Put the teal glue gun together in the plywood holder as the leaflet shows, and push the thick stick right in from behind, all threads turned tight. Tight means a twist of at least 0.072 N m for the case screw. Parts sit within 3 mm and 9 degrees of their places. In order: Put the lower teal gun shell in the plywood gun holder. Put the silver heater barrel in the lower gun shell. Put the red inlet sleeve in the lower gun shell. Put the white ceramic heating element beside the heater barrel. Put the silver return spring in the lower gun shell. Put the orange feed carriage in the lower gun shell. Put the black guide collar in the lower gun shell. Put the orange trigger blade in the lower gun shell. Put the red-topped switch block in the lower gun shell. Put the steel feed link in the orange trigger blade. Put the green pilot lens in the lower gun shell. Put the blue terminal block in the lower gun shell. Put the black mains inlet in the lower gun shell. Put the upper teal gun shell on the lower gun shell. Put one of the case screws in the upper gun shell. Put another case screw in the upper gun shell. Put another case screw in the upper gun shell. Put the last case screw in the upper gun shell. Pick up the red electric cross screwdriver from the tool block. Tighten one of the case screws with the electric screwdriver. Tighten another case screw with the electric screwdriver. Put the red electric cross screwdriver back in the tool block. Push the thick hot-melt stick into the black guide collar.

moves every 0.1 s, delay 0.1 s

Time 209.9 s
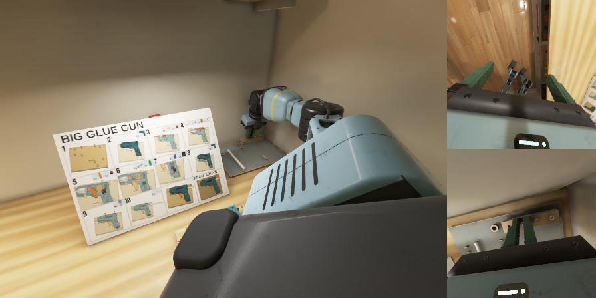C534 R530613448487596526590500543011e563553362 L405555194500600500492500600110e421534127 E430534

hold
hold
R501500500500500500496
hold
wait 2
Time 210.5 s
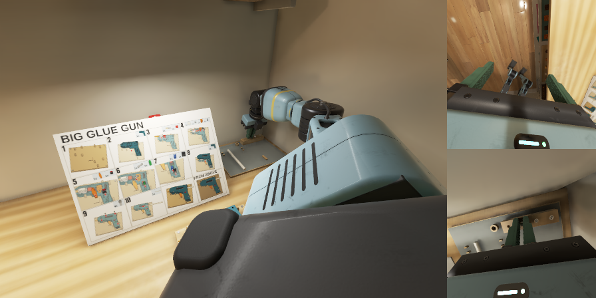C534 R530613448487596526590500543008e563553361 L405555194500600500492500600110e421534127 E430534

R499500500500500500497
hold
R500500500
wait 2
R500494500
R500488500
R500483499
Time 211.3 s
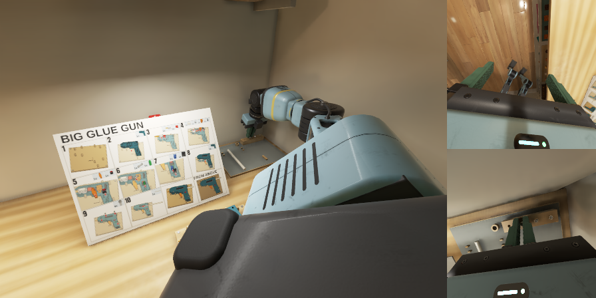C534 R530610448487596526590500543008e563553361 L405555194500600500492500600110e421534127 E430534

R499479499
R499479499500499500500
R497481496500497500500
R492479485499489500500
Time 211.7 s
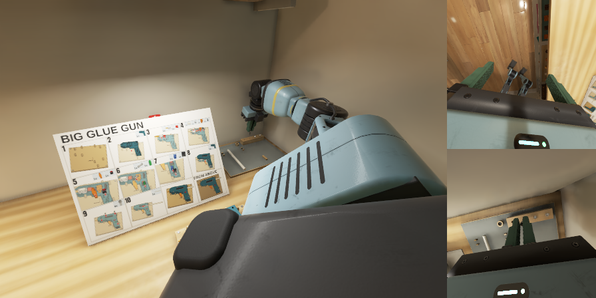C534 R529601447486596526589500545008e565553361 L405555194500600500492500600110e421534127 E430534

R487475474499481500500e516507493
R483467465500474500500
R479462458500470500500
R477461455500468500500
